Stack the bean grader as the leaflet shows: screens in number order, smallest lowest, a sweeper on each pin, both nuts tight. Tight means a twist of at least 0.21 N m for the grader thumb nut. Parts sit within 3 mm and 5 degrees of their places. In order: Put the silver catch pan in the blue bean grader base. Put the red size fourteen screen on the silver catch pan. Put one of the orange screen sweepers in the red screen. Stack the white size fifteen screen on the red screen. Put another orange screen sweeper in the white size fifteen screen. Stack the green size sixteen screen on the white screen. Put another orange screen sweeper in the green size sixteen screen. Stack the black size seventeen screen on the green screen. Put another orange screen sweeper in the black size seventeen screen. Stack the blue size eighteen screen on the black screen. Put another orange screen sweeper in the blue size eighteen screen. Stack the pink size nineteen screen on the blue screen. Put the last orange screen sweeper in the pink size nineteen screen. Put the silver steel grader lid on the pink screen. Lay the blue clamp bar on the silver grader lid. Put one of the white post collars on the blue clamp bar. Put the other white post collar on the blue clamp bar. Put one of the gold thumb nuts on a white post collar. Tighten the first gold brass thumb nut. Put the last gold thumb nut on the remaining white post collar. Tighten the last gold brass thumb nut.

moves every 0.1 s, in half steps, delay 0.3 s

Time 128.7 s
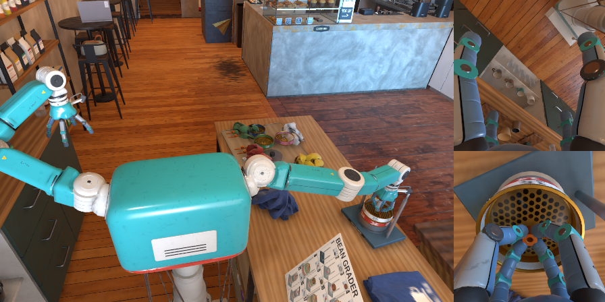C537 R668742474500600500427500432010t500489622i512500622m500513622r488500622e604677442 L354655482500600499598500520126t500573623i573500623m500427623r427500623e322634427

R500506500
hold
R501500498
hold
Rt500510494i485500491m500484491r515500492
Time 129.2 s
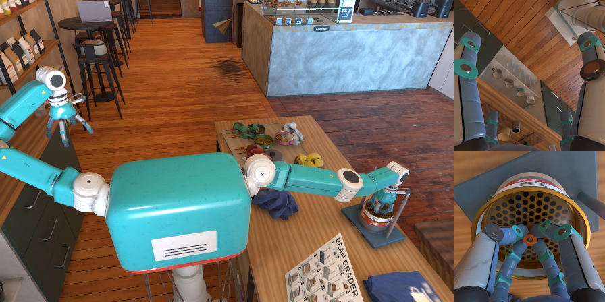C537 R668744474500600500427500432010t500489622i512500622m500513622r488500622e604679443 L354655482500600499598500520126t500573623i573500623m500427623r427500623e322634427

Rt500503498i494500497m500494497r505500497
R501498498t500499500i501500500m500501500r499500500
Rt500498500i502500500m500502500r498500500
R500494500t500497500i503500500m500503500r497500500
R500476500t500496500i504500500m500504500r496500500
R500452500t500488500i512500500m500512500r487500500
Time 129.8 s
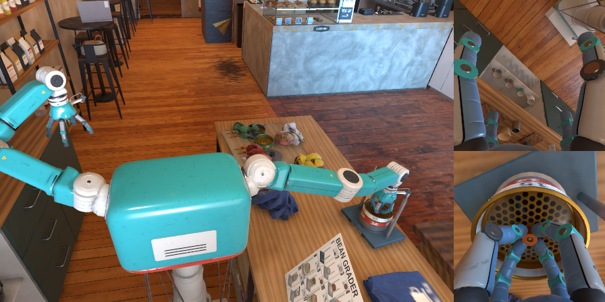C537 R668744474500600500427500432013t500487622i513500622m500514622r487500622e604679443 L354655482500600499598500520126t500573623i573500623m500427623r427500623e322634427

R499422497t500480501i520500501m500520501r480500501
R499400497t500474501i526500501m500526501r474500501e507460479
R498390499t500473501i529500501m500528501r472500501e507456488
R500388500t500473500i529500500m500529500r471500500e505452498
R500388500t500473499i529500499m500529499r471500499e504450505
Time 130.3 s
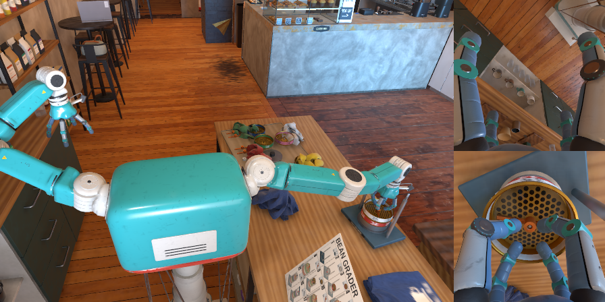C537 R668734474500600500427500432037t500474623i524500623m500525623r475500623e605674439 L354655482500600499598500520126t500573623i573500623m500427623r427500623e322634427

R496390503t500481500i523500499m500522499r477500499e500452509
R482400517498498499500m500513499e501456507
R465414536498496499500t500494499e497454501
R448434556500494500500t500497500e496456498
R434454569499492502500e497468505
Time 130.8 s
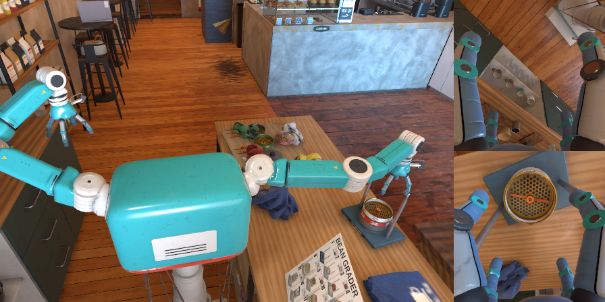C537 R668704475500600501427501432121t500433623i567500624m500567624r433500624e606661438 L354655482500600499598500520126t500573623i573500623m500427623r427500623e322634427

R429462574499492502500e498476512
R430462576500492500500e498476521
R430460576500492500500
R431460574500492500500
R431460574502494501500
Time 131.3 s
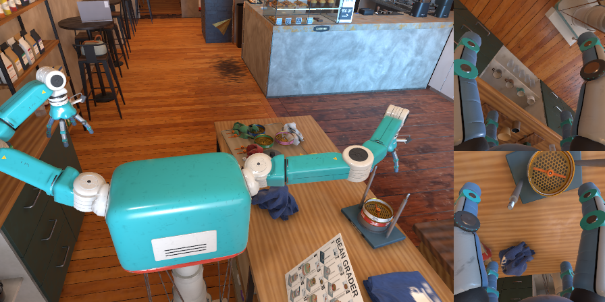C537 R653687491500600500431500428126t500427623i573500623m500573623r427500623e605651439 L354655482500600499598500520126t500573623i573500623m500427623r427500623e321634427

R429460574501492503500
R429460574499490502500
R428462573500490500500
R419468563500492500500
R410476554500494500500
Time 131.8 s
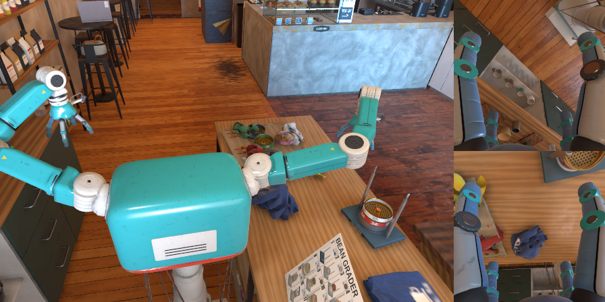C537 R634677512500600500436500423126t500427624i573500623m500573623r427500623e603645450 L354655482500600499598500520126t500573623i573500623m500427623r427500623e321634427

R402488541500494500500
R397500527502494501500
R397512516502494501500
R402520509500492500500
R423518504
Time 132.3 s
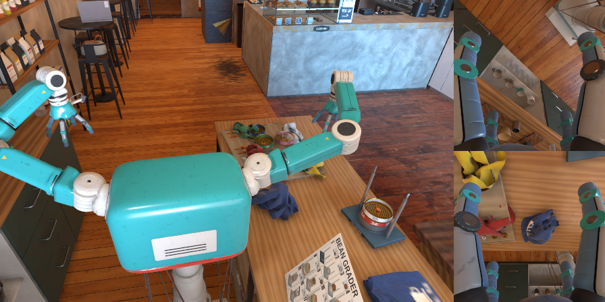C537 R610670529500600500442500418126t500427624i573500623m500573623r427500623e600640462 L354655482500600499598500520126t500573623i573500623m500427623r427500623e321634427

R450512501499496502500
R476504499
hold
hold
hold
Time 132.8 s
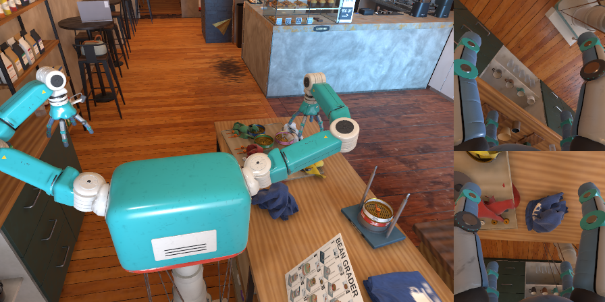C537 R587675532501600500447500415126t500427624i573500623m500573623r427500623e599640463 L354655482500600499598500520126t500573623i573500623m500427623r427500623e321634427

hold
B506500499
B517500497
B527500494
B537500491
